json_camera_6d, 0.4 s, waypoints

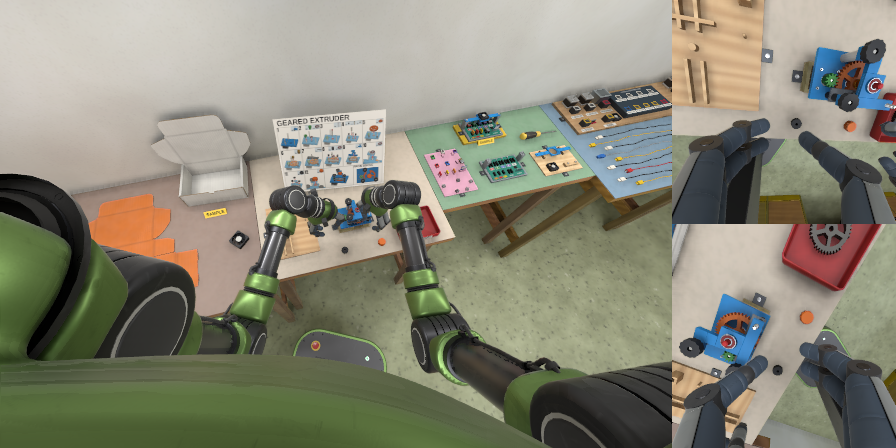R 116 -13 923, 1 46 89, 71 62 -33, 35, tips 0 -27 145, 12 25 146, -12 25 146. L -26 14 910, 13 42 90, 96 -30 0, 31, tips 0 25 146, 12 -24 147, -12 -24 147. Base. Head 13 63. Camera 962, 0 -45 -89
{"right": {"position": [0.116, -0.013, 0.923], "rotation": [0.700, -0.639, 0.321, 0.714, 0.616, -0.332], "gripper": 0.035, "thumb": [0.000, -0.027, 0.145], "index": [0.012, 0.025, 0.146], "middle": [-0.012, 0.025, 0.146]}, "left": {"position": [-0.026, 0.014, 0.910], "rotation": [-0.267, -0.860, 0.435, 0.955, -0.295, 0.003], "gripper": 0.031, "thumb": [0.000, 0.025, 0.146], "index": [0.012, -0.024, 0.147], "middle": [-0.012, -0.024, 0.147]}, "base": [0.000, 0.000, 0.000], "head": [0.223, 1.104]}

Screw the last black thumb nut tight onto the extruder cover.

{"right": {"position": [0.167, 0.026, 0.950], "rotation": [0.387, -0.823, 0.415, 0.922, 0.339, -0.188], "gripper": 0.035, "thumb": [0.000, -0.027, 0.145], "index": [0.012, 0.026, 0.146], "middle": [-0.012, 0.026, 0.146]}, "left": {"position": [0.033, 0.057, 0.939], "rotation": [-0.301, -0.850, 0.432, 0.953, -0.282, 0.108], "gripper": 0.031, "thumb": [0.000, 0.025, 0.145], "index": [0.012, -0.023, 0.146], "middle": [-0.012, -0.024, 0.146]}, "base": [0.000, 0.000, 0.000], "head": [0.221, 1.101]}
